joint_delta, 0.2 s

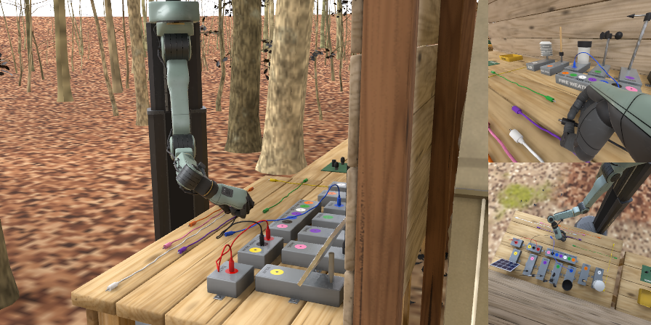R joints 0 17 75 52 -102 -52, 484 179 26, -51 26 -82, 35 93 8, 0, tips 22 41 129, 25 67 131, 8 52 82, -13 48 73. Torso joints 688. Base. Camera 2248 -109 625, -96 17 -23, 18 98 -2

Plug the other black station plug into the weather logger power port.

R500501498501499500499t500505498i501495498m500500496r500501498 B500500500
